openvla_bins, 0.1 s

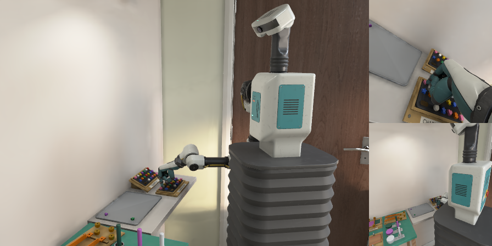R -109 309 1431, -21 96 18, -91 -26 34, 0, tips 21 44 80, 17 49 125, 6 44 75, -10 40 66, -22 39 59. Base. Camera 1445, 0 -98 -19

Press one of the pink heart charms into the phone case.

133 127 126 128 128 128 0 128 128 128 129 126 128 128 128 128 128 128 128 128 128 128 128 128 128
